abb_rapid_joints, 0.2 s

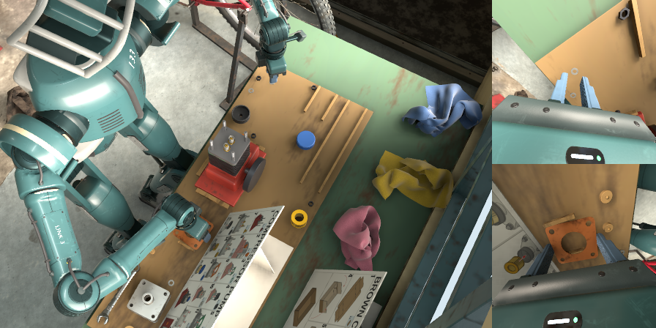R joints 75 44 -102 120 -112 69 -3, 350 -118 30, 3 13 -99, -99 11 -1, 81. L joints 93 87 -116 123 77 -70 82, 318 381 59, 0 0 -100, 69 -72 0, 25. Torso joints 385. Base. Camera 750 -527 1696, -20 35 -91, 87 48 -1
T_ROB_R: MoveAbsJ [75.0,43.6,-102.5,120.4,-111.8,68.5,-3.3], vmax, fine, tool0;
T_ROB_R: g_MoveTo 81.2;
T_ROB_L: MoveAbsJ [92.7,87.0,-116.2,122.6,77.1,-70.5,81.8], vmax, fine, tool0;
T_ROB_L: g_MoveTo 25.1;
Set_torso [385.0];
Set_base [0.0,0.0,0.0];

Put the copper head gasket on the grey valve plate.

T_ROB_R: MoveAbsJ [76.1,44.0,-101.7,121.5,-110.5,69.6,-3.1], vmax, fine, tool0;
T_ROB_R: g_MoveTo 71.7;
T_ROB_L: MoveAbsJ [92.8,87.0,-116.2,122.6,77.0,-70.5,81.9], vmax, fine, tool0;
